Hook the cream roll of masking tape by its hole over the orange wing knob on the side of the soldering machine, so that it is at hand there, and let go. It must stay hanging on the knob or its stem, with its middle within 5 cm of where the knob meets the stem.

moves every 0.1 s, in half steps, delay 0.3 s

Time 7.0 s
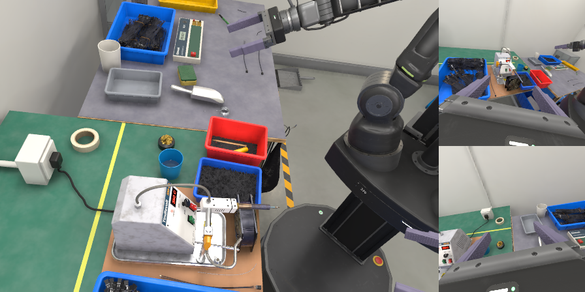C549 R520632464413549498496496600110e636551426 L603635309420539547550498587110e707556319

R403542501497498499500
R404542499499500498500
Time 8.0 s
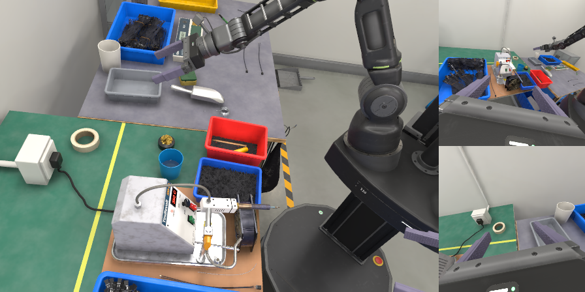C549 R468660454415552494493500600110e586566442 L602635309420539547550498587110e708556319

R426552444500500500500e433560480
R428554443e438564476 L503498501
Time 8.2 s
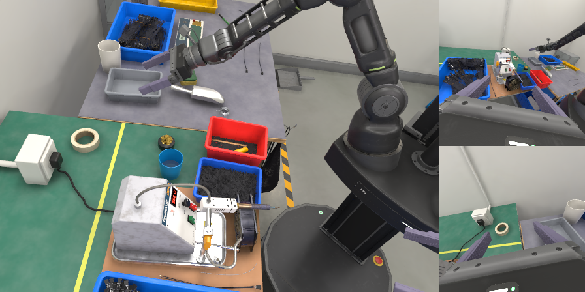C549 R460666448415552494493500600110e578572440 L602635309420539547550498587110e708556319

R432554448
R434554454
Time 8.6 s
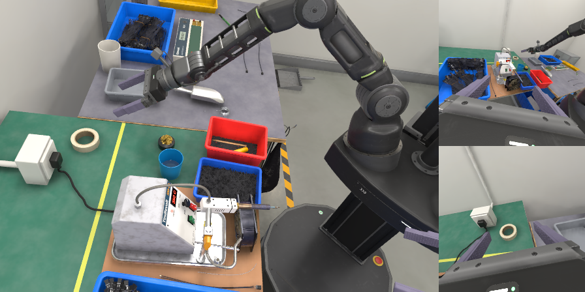C549 R443679436415553494493500600110e564586435 L602635309420539547550498587110e708556319

R462560484
R473556495
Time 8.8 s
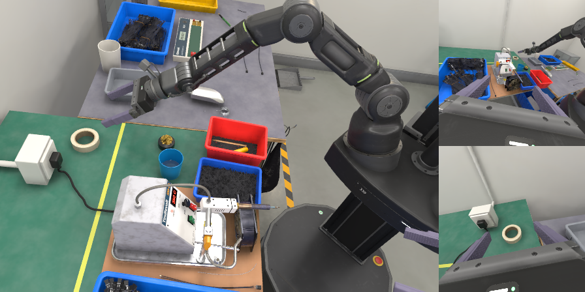C549 R436686431415553494493500600110e558594431 L602635309420539547550498587110e708556319

R481544501
R488530502
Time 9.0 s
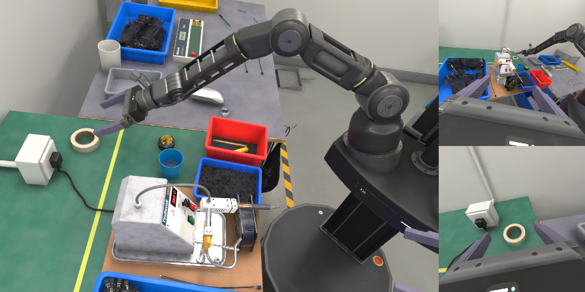C549 R432693429416554494492500600110e555603430 L602635309420539547550498587110e708556319

R494516500
R498506501
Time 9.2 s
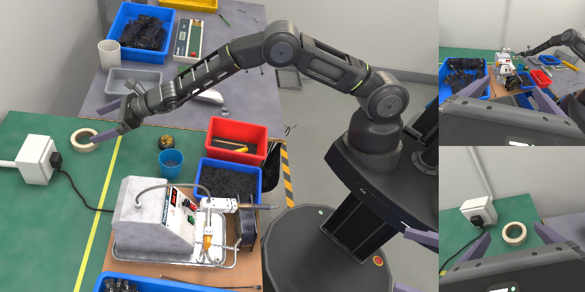C549 R429699429416553494493500600110e553609430 L602635309420539547550498587110e708556319

hold
hold
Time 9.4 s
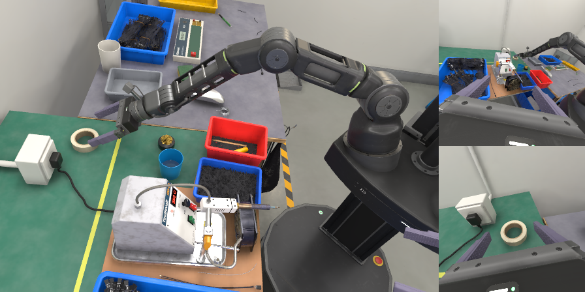C549 R428701428416553494493500600110e552612429 L602635309420539547550498587110e708556319

hold
hold
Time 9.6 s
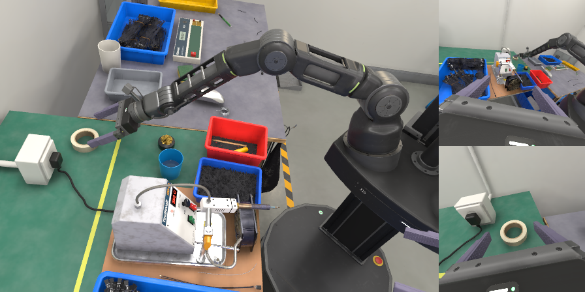C549 R428702429416553494493500600110e552612429 L602635309420539547550498587110e708556319

hold
R504494501
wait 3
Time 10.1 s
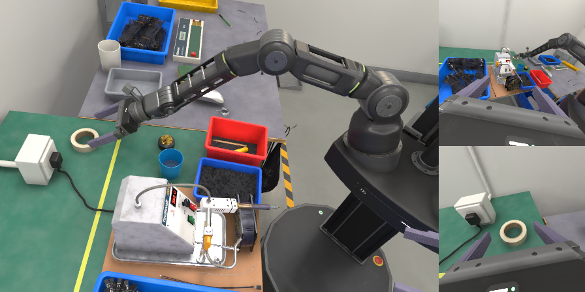C549 R428701429416553494493500600110e552612429 L602635309420539547550498587110e708556319

R497502499
R491508499
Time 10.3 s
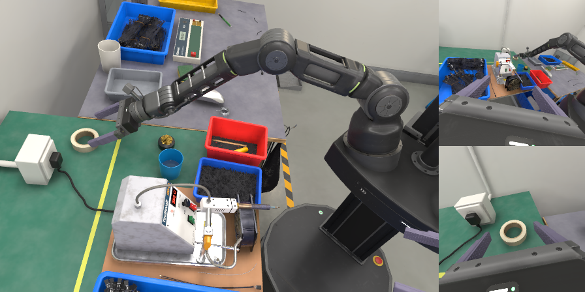C549 R428701429416553494493500600110e552612429 L602635309420539547550498587110e708556319

R480518499
R473526497
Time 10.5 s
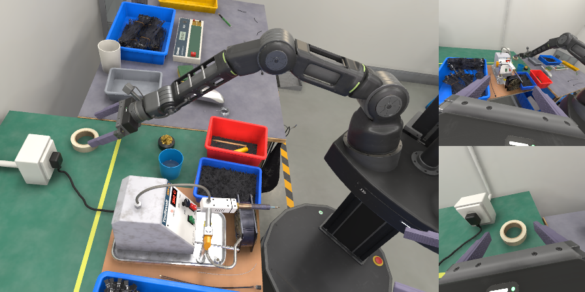C549 R428702428415553494493500600110e552613429 L602635309420539547550498587110e708556319

R471530496
R471530496
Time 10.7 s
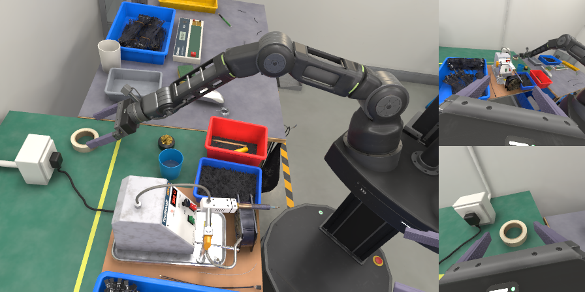C549 R426704428416553494493500600110e551617430 L602635309420539547550498587110e708556319

R479524495
R488518502501500502460
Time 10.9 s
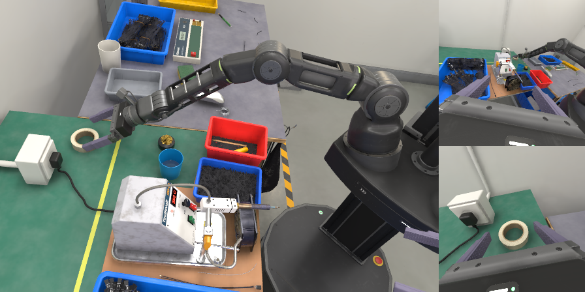C549 R422708428416553494493500600110e551625431 L602635309420539547550498587110e708556319

R492510503501500502460
R497506503500500500460
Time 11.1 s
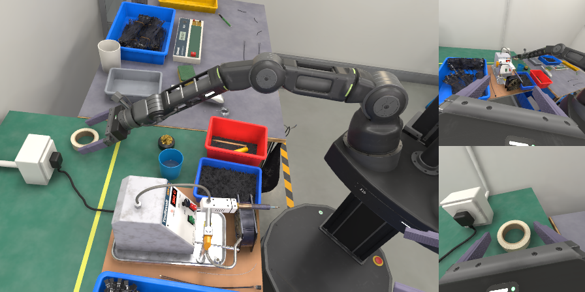C549 R419711427416554494493500600110e551633431 L602635309420539547550498587110e708556319

hold
R503496501501500502460
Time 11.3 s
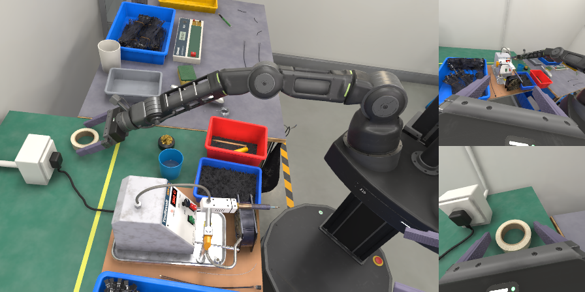C549 R418713428416553494493500600109e552638432 L602635309420539547550498587110e708556319

R504496499499500503460
R504496499500500500460
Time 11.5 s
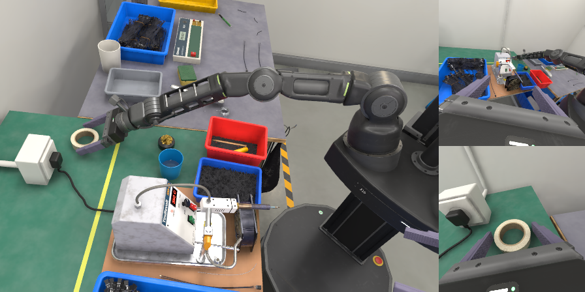C549 R418713428416554494493500600091e552640432 L602635309420539547550498587110e708556319

R502496499500500500490
R502496499500500500490
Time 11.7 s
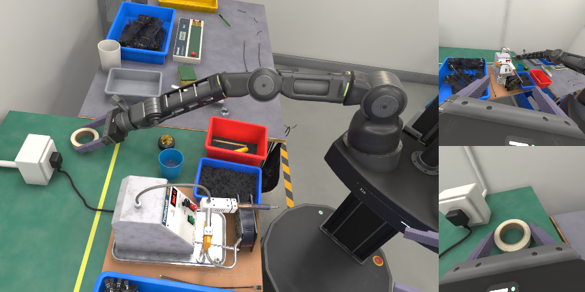C549 R418713428415553494493500600084e552639432 L602635309420539547550498587110e708556319

R503496501500500500490
hold
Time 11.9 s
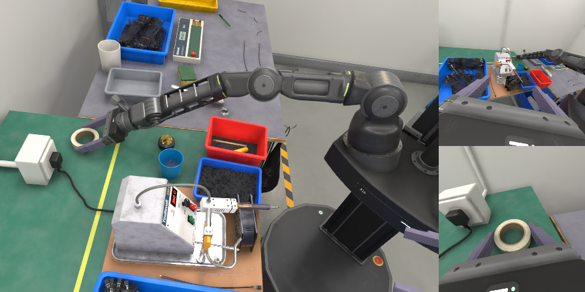C549 R418713428415553494493500600083e552640432 L602635309420539547550498587110e708556319

hold
hold
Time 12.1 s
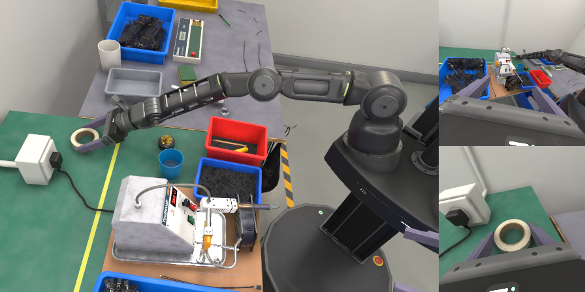C549 R418713428416553494493500600083e552640432 L602635309420539547550498587110e708556319

hold
R503488497
R504478494
R507462491
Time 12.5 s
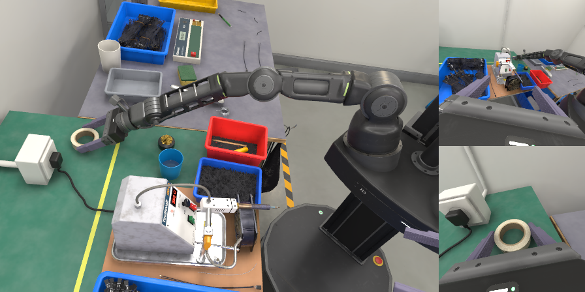C549 R418713428416553494493500600083e552640432 L602635309420539547550498587110e708556319

R514448486
R522434479500498500500
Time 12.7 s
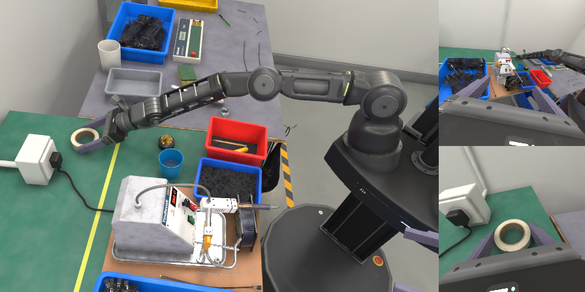C549 R418712427416553494493500600083e551636432 L602635309420539547550498587110e708556319

R531426469500494500500
R542424457501492497500
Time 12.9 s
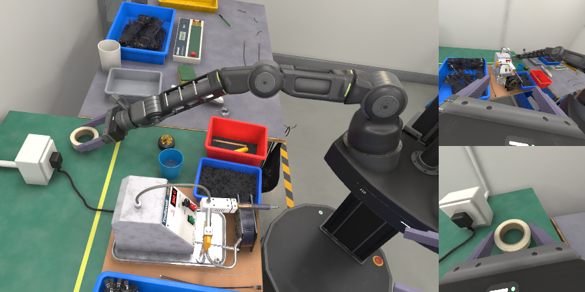C549 R419708426415553494493500600083e550627429 L602635309420539547550498587110e708556319

R548424446501490497500
R552424438501488497500e530406489
